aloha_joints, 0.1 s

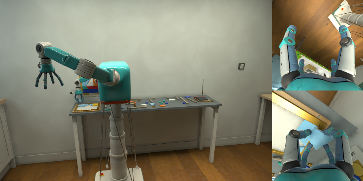R joints 34 74 -55 73 85 -67 109, 414 -572 68, -2 -1 -100, -25 -97 1, 49, tips 0 -30 123, 30 0 123, 0 32 123, -29 0 123. L joints 92 92 -62 99 -68 110 -57, 389 428 485, 0 0 -100, 0 -100 0, 126, tips 0 73 123, 73 0 123, 0 -73 123, -73 0 123. Torso joints 551. Base. Camera -4 1603 738, -11 -96 -26, -99 12 -2
[1.599, 1.599, -1.088, 1.733, -1.188, 1.918, -0.991, 1.00, 0.000, 0.073, 0.123, 0.073, 0.000, 0.123, 0.000, -0.073, 0.123, -0.073, 0.000, 0.123, 0.599, 1.290, -0.964, 1.278, 1.482, -1.168, 1.907, 0.39, 0.000, -0.030, 0.123, 0.030, 0.000, 0.123, 0.000, 0.032, 0.123, -0.029, 0.000, 0.123, 0.551, 0.000, 0.000, 0.000]

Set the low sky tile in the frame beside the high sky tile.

[1.599, 1.599, -1.089, 1.732, -1.188, 1.918, -0.992, 1.00, 0.000, 0.073, 0.123, 0.073, 0.000, 0.123, 0.000, -0.073, 0.123, -0.073, 0.000, 0.123, 0.587, 1.302, -0.968, 1.393, 1.443, -1.165, 2.020, 0.27, 0.000, -0.021, 0.120, 0.015, 0.004, 0.118, 0.000, 0.015, 0.117, -0.014, 0.004, 0.118, 0.551, 0.000, 0.000, 0.000]
